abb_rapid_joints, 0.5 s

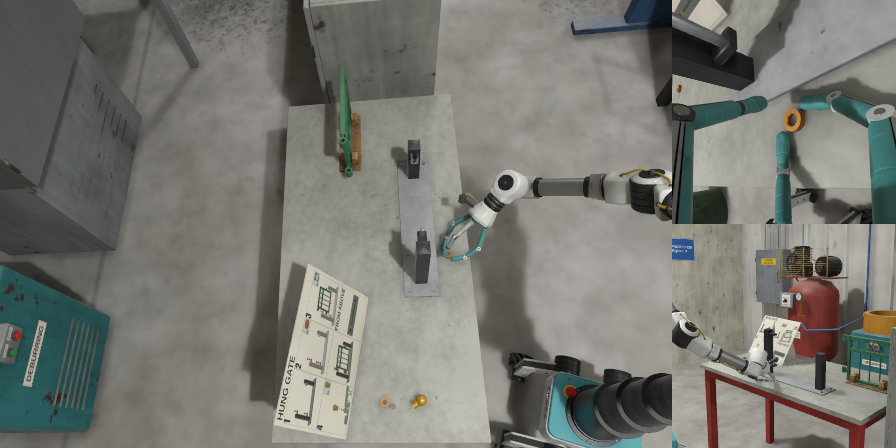R joints 19 45 -36 55 -58 49 -100, 599 -299 19, 46 65 -60, -35 -49 -80, 39, tips 0 -27 200, 23 12 200, -23 12 200. Torso joints 471. Base. Camera 579 310 1554, 23 -36 -90, -95 -30 -13
MoveAbsJ [18.7,45.2,-36.3,55.2,-58.0,48.7,-99.7], vmax, fine, tool0;
g_MoveTo 39.5;
Set_thumb [0.0,-26.5,199.8];
Set_index [22.9,12.1,199.5];
Set_middle [-23.1,12.0,199.5];
Set_torso [470.7];
Set_base [0.0,0.0,0.0];

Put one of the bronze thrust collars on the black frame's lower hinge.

MoveAbsJ [18.7,45.0,-36.2,54.9,-57.9,48.9,-99.9], vmax, fine, tool0;
g_MoveTo 28.2;
Set_thumb [0.0,-19.3,199.8];
Set_index [17.9,10.6,199.4];
Set_middle [-17.9,10.7,199.4];
